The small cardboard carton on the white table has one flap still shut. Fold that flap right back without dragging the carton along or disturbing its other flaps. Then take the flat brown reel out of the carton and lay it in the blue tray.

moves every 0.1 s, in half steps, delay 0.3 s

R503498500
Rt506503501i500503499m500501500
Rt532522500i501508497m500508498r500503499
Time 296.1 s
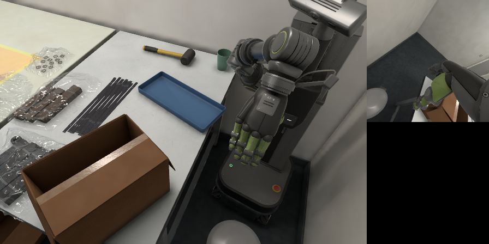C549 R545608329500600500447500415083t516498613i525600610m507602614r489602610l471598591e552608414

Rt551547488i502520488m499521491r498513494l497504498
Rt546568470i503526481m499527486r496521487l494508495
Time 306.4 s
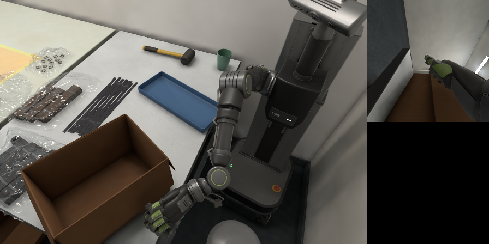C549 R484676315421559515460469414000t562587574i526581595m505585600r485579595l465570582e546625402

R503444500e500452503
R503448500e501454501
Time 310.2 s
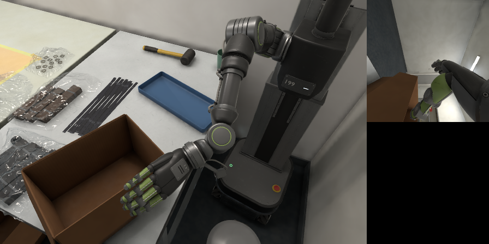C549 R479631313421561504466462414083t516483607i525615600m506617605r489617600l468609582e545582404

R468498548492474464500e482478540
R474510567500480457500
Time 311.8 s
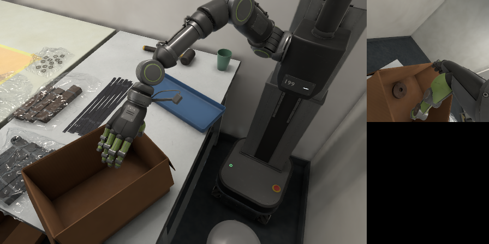C549 R466635345480597487465480409083t516484607i525615600m506617605r489617600l468609582e537572423

R511570506520498480500t500513503i500495502m500497501r500495503l500499501
R515556511517498483500t500499499i500495503m500496503l501498501
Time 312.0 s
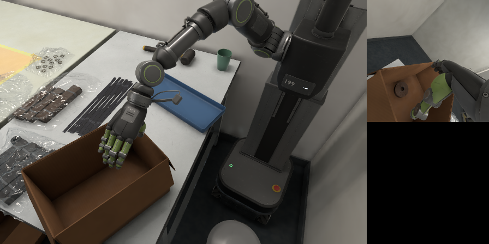C549 R467638345483598490464484408083t516485607i525613602m506615606r489615602l469606585e537573423

R522536515512498489500t500502501i500497502m500496503r499496502
R527516519i500496502m500495503
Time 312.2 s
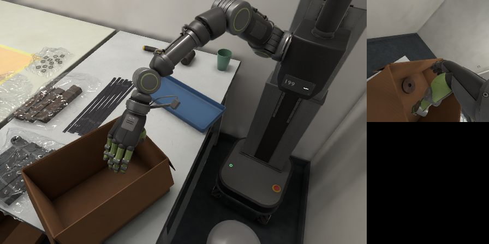C549 R468645346490599496464492407083t516491610i525609605m506612609r489609606l470602588e536577419

R530506522t500508501i500496501
R529498520500500500500t501521502i500491503m500494501r500499501
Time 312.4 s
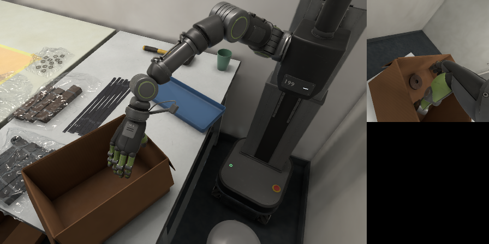C549 R469651347496600502465500406083t516494610i525606606m506610610r489608606l470601588e535580416

R527498521t502532500i500486504m500491502
R527498521t502524499
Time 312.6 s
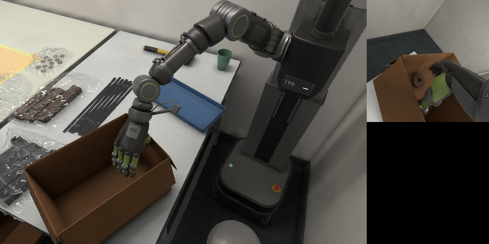C549 R472653349497600503465502406083t515495611i525604607m506607612r488606607l470600589e535579417

R527498521t501513499
R529498520t500467498i500511497m500506499
